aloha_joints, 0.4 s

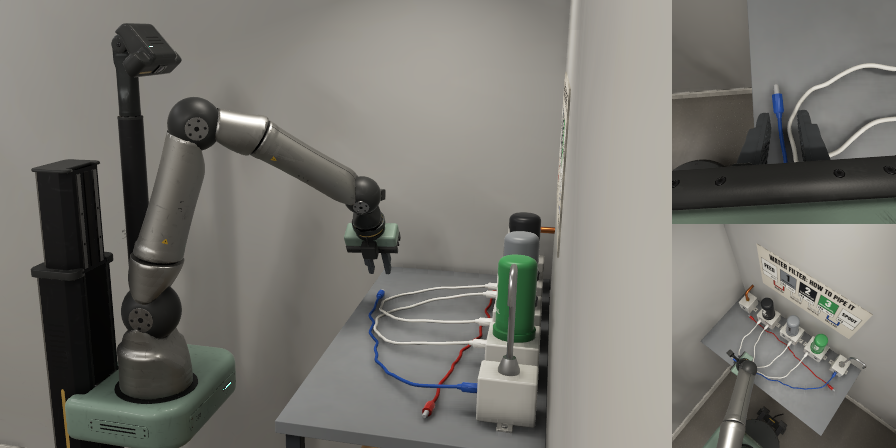R joints -7 10 24 112 33 44 -83, 429 320 84, 5 53 -84, 100 0 6, 27. Torso joints 330. Base. Camera 779 -1253 593, -27 93 -25, 96 27 0
[-0.116, 0.183, 0.414, 1.953, 0.571, 0.764, -1.441, 0.24, 0.330, 0.000, 0.000, 0.000]

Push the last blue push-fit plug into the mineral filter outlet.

[-0.131, 0.200, 0.434, 1.940, 0.574, 0.770, -1.467, 0.24, 0.330, 0.000, 0.000, 0.000]
